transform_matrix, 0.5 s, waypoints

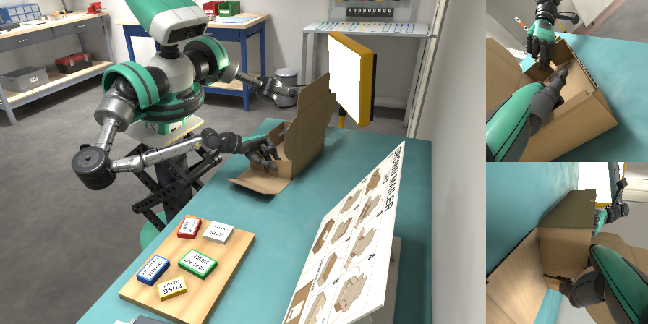R 550 -105 45, 82 7 -57, -4 100 7, 0, tips 14 39 123, 24 50 125, 7 52 124, -10 43 56, -22 41 51. L 532 98 8, -1 -20 -98, 5 98 -20, 0, tips 57 -103 75, 20 -31 91, 6 -34 96, -10 -32 90, -23 -33 85. Base. Camera 972 -897 616, -48 70 -53, 84 54 -5
right matrix: -0.576 -0.036 0.816 0.550 0.036 0.997 0.069 -0.105 -0.816 0.069 -0.573 0.045; gripper: 0.000; thumb: 0.014 0.039 0.123; index: 0.024 0.050 0.125; middle: 0.007 0.052 0.124; ring: -0.010 0.043 0.056; little: -0.022 0.041 0.051
left matrix: -0.999 0.052 -0.013 0.532 0.053 0.978 -0.202 0.098 0.002 -0.203 -0.979 0.008; gripper: 0.000; thumb: 0.057 -0.103 0.075; index: 0.020 -0.031 0.091; middle: 0.006 -0.034 0.096; ring: -0.010 -0.032 0.090; little: -0.023 -0.033 0.085
base: 0.000 0.000 0.000

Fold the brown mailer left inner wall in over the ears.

right matrix: -0.588 -0.028 0.808 0.553 0.035 0.998 0.060 -0.107 -0.808 0.064 -0.586 0.039; thumb: 0.023 0.080 0.097; index: 0.017 0.028 0.114; middle: 0.004 0.033 0.113; ring: -0.010 0.042 0.057; little: -0.021 0.041 0.052
left matrix: -0.998 0.053 -0.017 0.532 0.056 0.973 -0.224 0.098 0.005 -0.225 -0.974 -0.014; index: 0.018 -0.030 0.096; ring: -0.010 -0.032 0.092; little: -0.024 -0.033 0.086
